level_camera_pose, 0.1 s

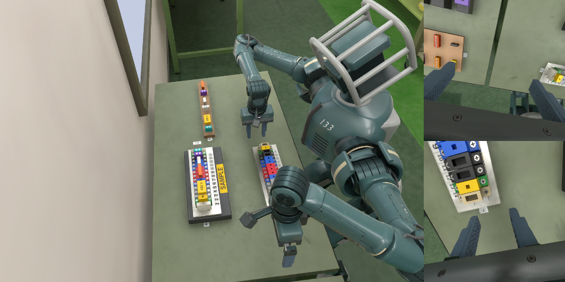R 101 940 904, 0 100 -1, -100 0 -10, 44. L 109 749 382, 0 100 1, -8 -1 100, 110. Base. Camera 1028, -5 73 68, 100 7 0
R525735476500600499400500490044 L527687346500600501492499600110 B500500500

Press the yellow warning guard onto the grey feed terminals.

R516735484500600500400500490044 L527687345
